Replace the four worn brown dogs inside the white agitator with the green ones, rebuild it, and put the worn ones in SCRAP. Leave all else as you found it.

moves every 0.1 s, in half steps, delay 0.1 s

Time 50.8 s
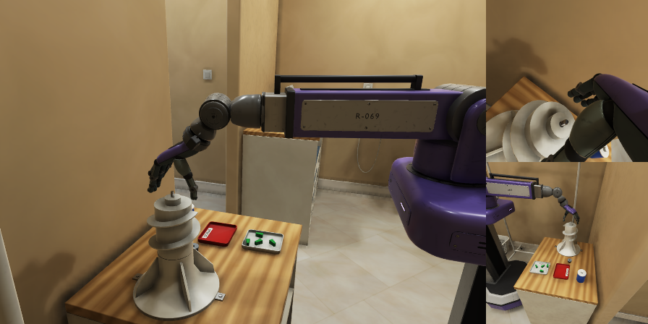C518 R457572421500600501404499530093t515490622i521603619m504605623r487606619l472601598e510522414

hold
hold
R503512501
R503526501
R502532504499500498500
R502532504
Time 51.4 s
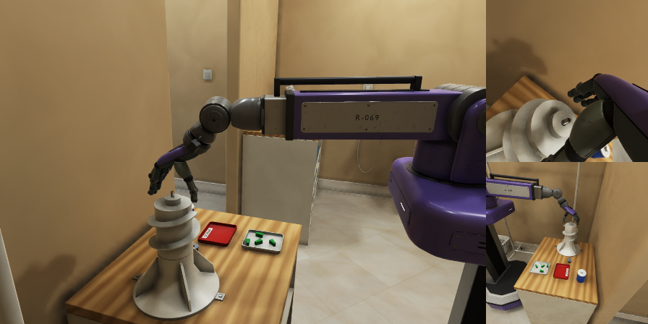C518 R457575421500600501404499530093t515490622i521603619m504605623r487606619l472601598e511524414

R501530502
R503526501t500502500i500499500m500498500r500498500l500499501
R503514501t500505500i500496501m500495500r500495500l500497502
Rt500505500m500495500r500495500
R501502502t500506500i500501500m500495500r500495500l500497502
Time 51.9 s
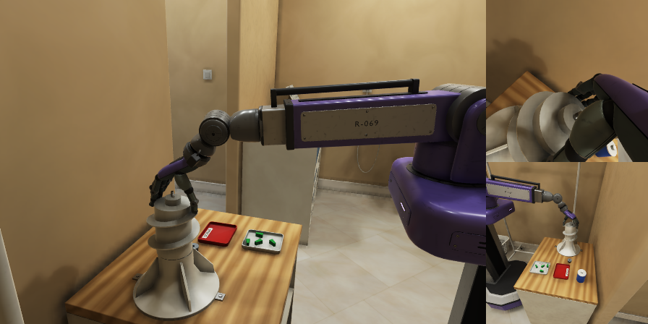C518 R458582421501600500404501530093t515490622i521602619m504603623r488603619l472600599e510529414

Rt500506500m500495500r500495500l500496502
Rt501506500m500500501r500495500
Rt501507500m500501500r500495500l500497502
Rr500495500l500497501
Rt500507501r499500500l500497501
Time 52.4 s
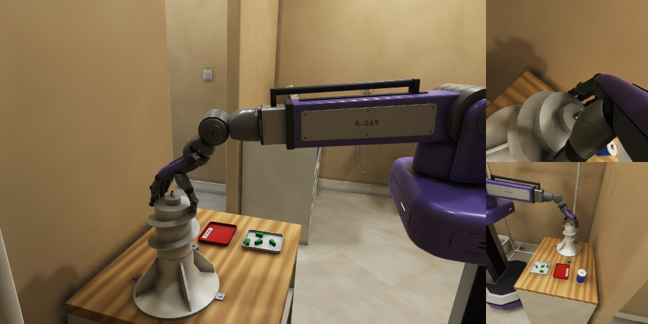C518 R458582421501600500404501530092t515495621i522604619m504601623r487594619l472593603e510529414

Rr500501500
Rl500501500
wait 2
Rl500497501
hold
Rt501503500
Rt501515501i499493502m500495501r500502500l500505498
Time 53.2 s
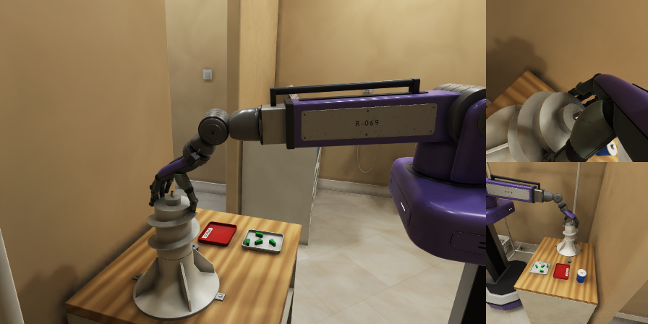C518 R458582421502600500405501530091t514496622i522604619m504602623r487595619l472591604e509529414

Rt502530500i499486504m500491501
R501500502t503542496i499480504m500487501r500501500
R502478504r500497501
R502448504t503540495i499480504m500486500r500494501l500499500
R501408502
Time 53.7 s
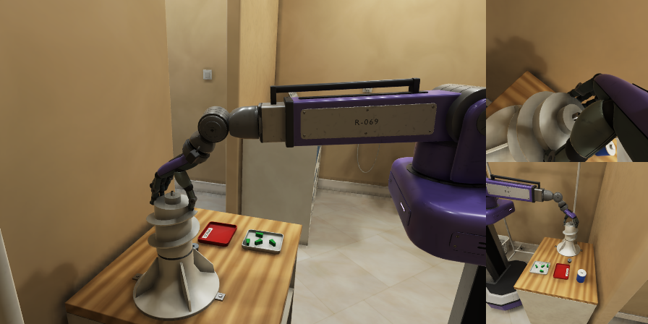C518 R458579421502600500404502530084t515500622i522601620m504600623r487595620l472596601e510528414

R501380502i499479503m501486500r500497500
R501368502t502541494i499481503
R501368502
R500372504
R498388510t501540494r501496500
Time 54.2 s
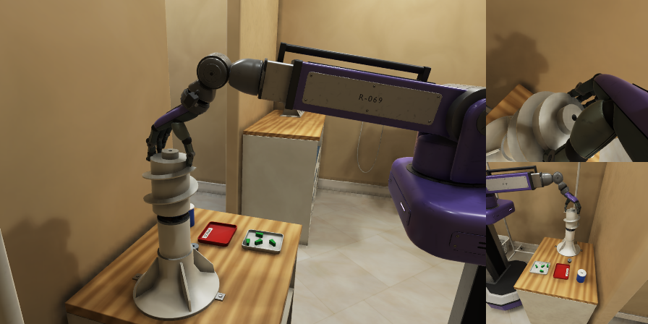C518 R457545421501600500405501530084t515500623i522600620m504599623r487594620l472595602e509499415

R488418532
R477450556
R469484577r501499500
R467512589
R468550591
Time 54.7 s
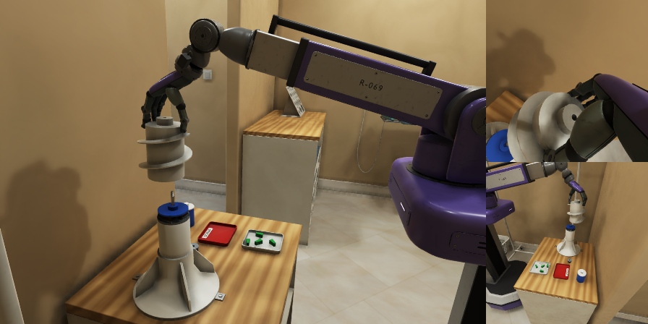C518 R452535434501600500404501530084t515501623i522600620m504599623r488594619l472595602e504490423

R473582582
R479600571501500502500
R483608565
R485612559
R485614555
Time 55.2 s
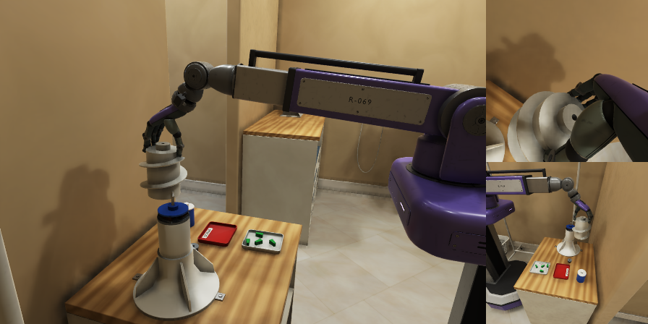C518 R444562455500600500404500529084t515501623i522601620m504600623r488595619l472595602e496513443

R487614554
R488612551
R490612552
R490610551
R492594541
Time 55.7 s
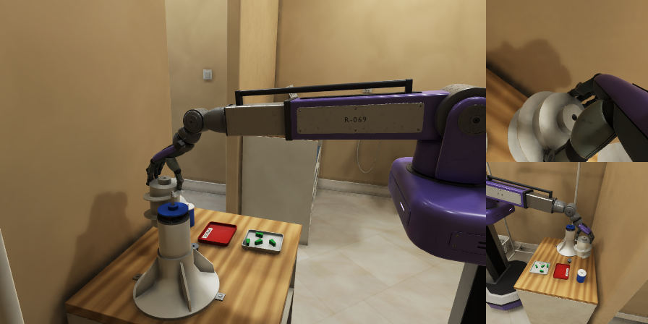C518 R441590468500600500404500529084t515501623i522601620m504600623r488595619l472595602e492534453

R493578529
R498556516
R501540508
R503520501
R502504499500498500500
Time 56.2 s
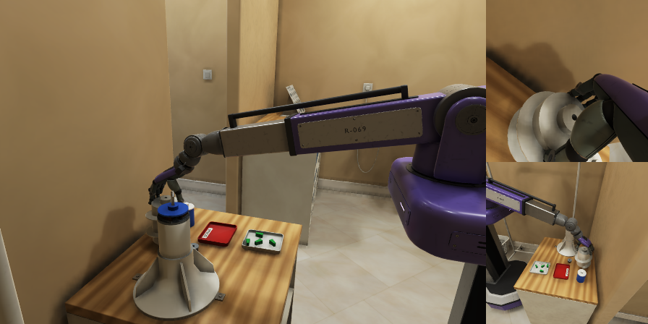C518 R439608474500600500404500529084t515501623i522601620m504600623r488595619l472595602e489551460

R502496499
Rt501539494i498480503m501485500r500497501
hold
Rr500496501
R502494499r501495501
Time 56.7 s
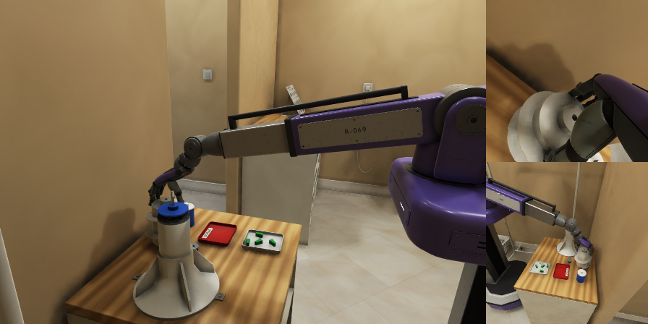C518 R439608474500600500404500529084t514501623i522600620m504600623r487595620l472595602e489551460

hold
hold
R502496499
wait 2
R503506501503500497500
R500516500504500494500
R500518500
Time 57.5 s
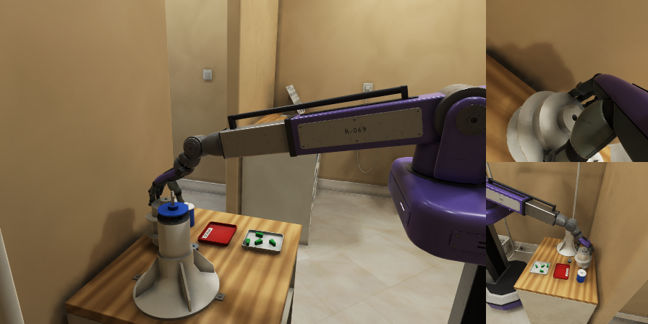C518 R439608474501600501404501529084t514501623i522600620m504599623r487594620l472595602e489552459

R500512500501500497500
R503506501
R503504501t500530497i498485503m501489500r501498500l500499501
Rt500510500i499495501m500496500r500499500l500500501
Rt500499500i500499500m500501500r500501500
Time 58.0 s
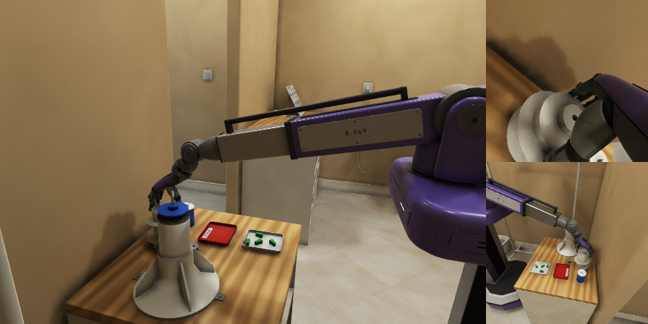C518 R439612474504600502404503529084t514501623i521601620m504600623r487595620l472594602e487554459

Ri500499500l500501499
Rt500499500r500501500
Rm500501500r500501500
Rt500498500m500503500r500503500
Rt500494499m500504500r500504501l500503499
Rt501491499i500501500r500507500l500504498
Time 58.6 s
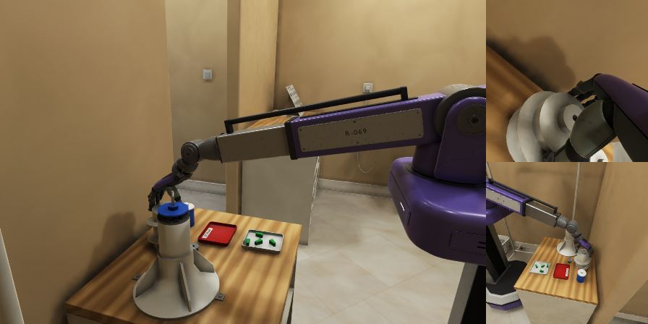C518 R439612474504600502404503529090t514496622i522601619m504603623r487598620l472595602e487554459

Rt501494500r500506499l500505498
Ri500502499
Ri500501500r500502499l500502499
R502494499t500503500i500499500m500498500r500499500l500499501
R500474500t500506500i499496502m500494500r500495500l500496502
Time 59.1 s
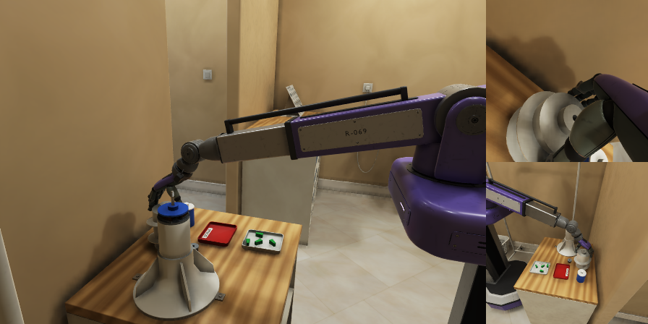C518 R439612474504600502404503529093t515489622i522604619m504605623r487605619l472600599e487554459

R500448500t500509500i499493502m500491500r500491500l500493503
R503418492t500510500i500491503m500490500r500490500l500492504
R508398479t500511500i500492502m500490500r500489500
R518398452501500502500t500511500i500492502m500489500r500489500l500496502
R527410429499500503500t500511500i500491501m500489500r500489500l501495502
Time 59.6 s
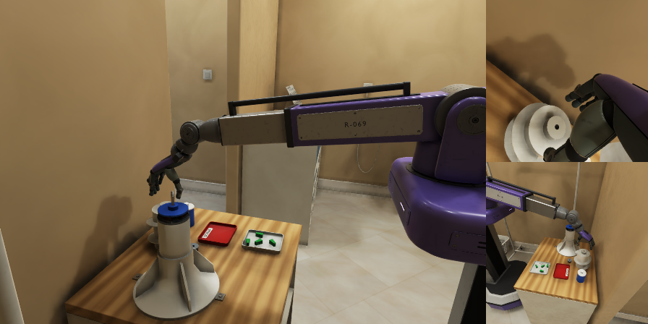C518 R440591469503600502404503529070t515505622i521591622m504590623r487589620l472591604e490537454

R533424413t500509500i500490501m500489500r500489500l501493502
R537430405498500501500t500506500i500490500m500489500r500489500l500491503
R538432402498502501500t500505500i500490500m500490500r500495500l500490502
R537434405t500505500i500490500m500495500r500495500l500491502
R535434406498500501500t500506500i500496500m500496500r500496500l500497501
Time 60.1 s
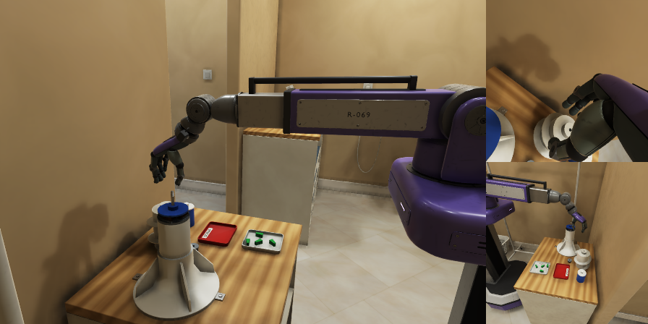C518 R448574446502600501405501530045t515515622i521577623m504574623r487576620l472579607e498524437

R534438408497500503500t500504500i500499500m500499500l500498500
R532450416t500505498i500494499m500496499l500498500
R529470428t500499500i500498500m500499500l500499500
R520496447t500502500l500499500
R513522466t500508499i500497500m500499500
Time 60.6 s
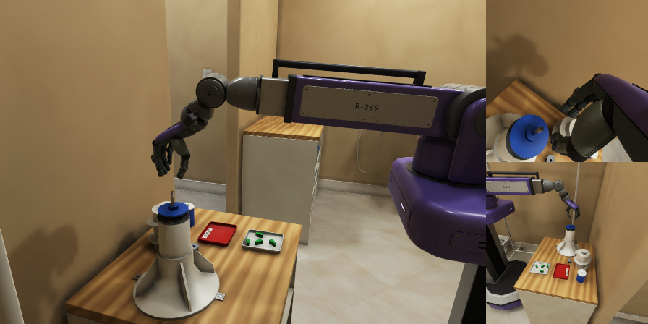C518 R457562423500600501405500530036t515520622i521572623m504571623r487572620l472575607e509514416

R508546483t502522494i500489498m500495499
R505556496t499500500i500501500m500501500l500499500
R503554501t499493502
R502540504l501499500
R502520504l501499500
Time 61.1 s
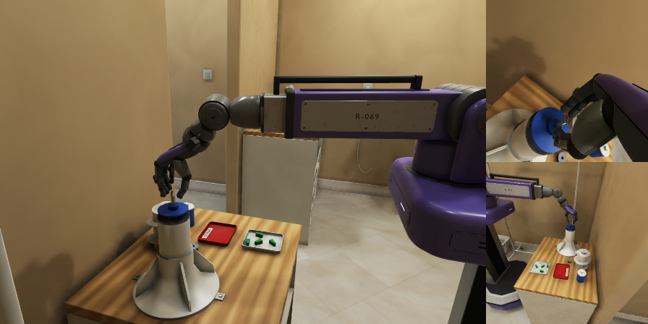C518 R458574421501600500405500530030t515526622i521571623m504571623r487572620l472574607e510522414

hold
hold
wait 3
R501500502
hold
hold
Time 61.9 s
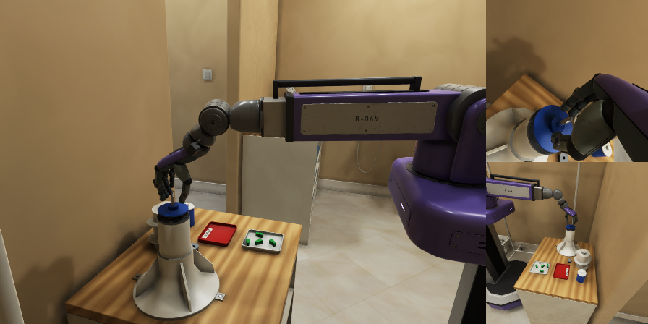C518 R457576421501600500405500530033t515523622i521572623m504572623r487572620l473573607e510525414

hold
R501508502
R501520502
R501524502
R501520502t500503500i500498500m500499500r500498500l499495500
R501510502t500506500i500495500m500496500r500494500l499492500
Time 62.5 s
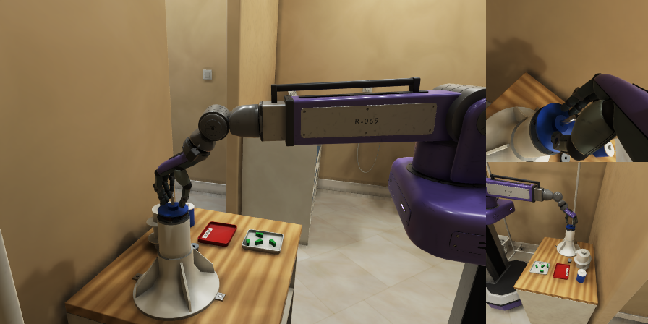C518 R457580421501600500405500530033t515523622i521572623m504572623r487572620l473573607e510528414

Rt500506500i500495500l500492500
R503500501t500506500i500495500m500496500r500494500l500494500
Rt500505500i500495500m500496500r500494500
Rt500505499i500495499m500496500r500494500l500497500
Rt500500499i500498500m500496501r500494500l500497500
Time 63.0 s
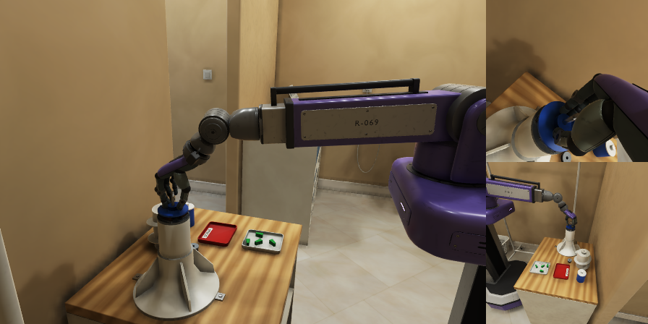C518 R457581421500600500405500530021t515529623i521565623m504567623r487564620l472563607e510529414

Rm500496500r500494500
Rt501505499i500498500m500500499r500499500l500500501
Rt501513497i500495499m500499499
Rt502520494i499491498m500498499r500502500
Rt502519493i499490497m500495498
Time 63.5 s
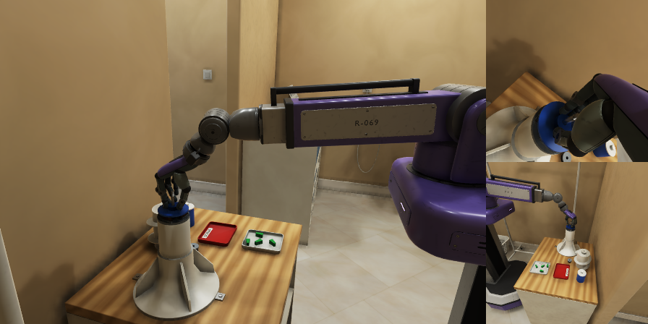C518 R457581421500600500405500530019t515531622i521564623m504565623r487559620l472561608e510529414

R501496502i499488498m500493498l500499500
R501476502r500499500
R501450502t501514495i500490498m501494498
R502426504498498501500t501517494i500489497
R504418505498496501500t501512496i500492498m501496498
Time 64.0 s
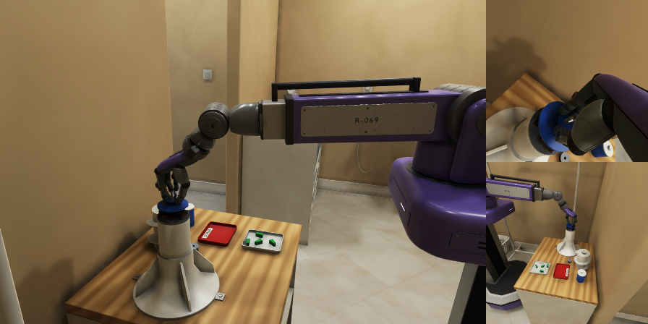C518 R457576421500600500405500530016t515532622i521563623m504565623r487559620l472561608e510525414

R511432515501486502500t501514495m500495498
R520452526501474502500t501516495i499490498m500494498
R529476535500464500500t502518494i499489498
R535490544500458500500
R532506543500462500500m500493498
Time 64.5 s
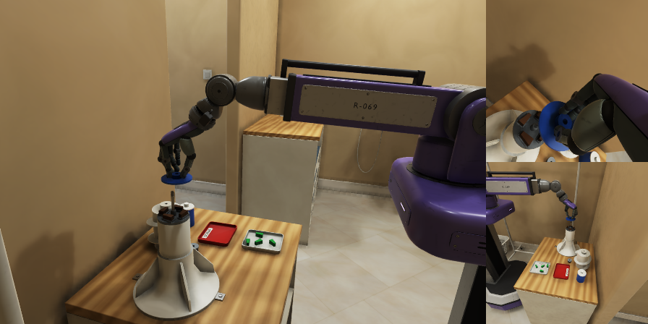C518 R461561426500600500401500512016t515532622i521563623m504565623r487558620l472561608e514513422

R530520539500466500500
R535548539499466498500
R540576546499466498500
R543594547500468500500
R542602545500472500500
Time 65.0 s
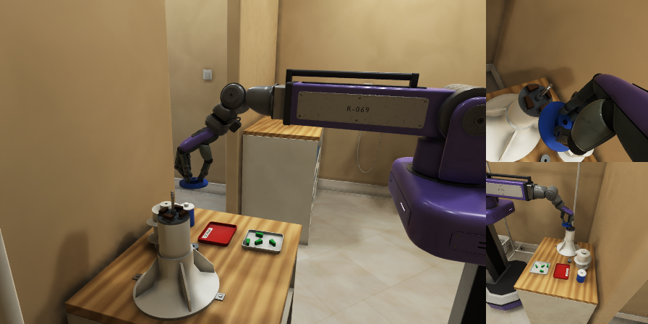C518 R471574438500600500403500477016t515532622i521563623m503565623r487558620l472561608e521525441

R538606542500476500500
R537610538500480500500
R535610535502486499500
R534610533502488499500
R537610534502490499500
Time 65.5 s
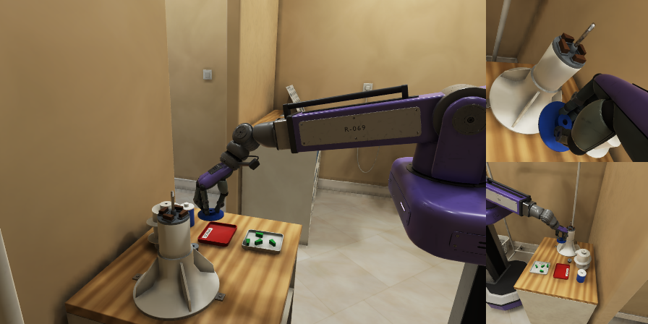C518 R481603448500600500409500459016t515532622i521563623m503565623r487558620l472561608e526549453

R537608534500492500500
R532602527500494500500
R525592522
R516576512
R507558506
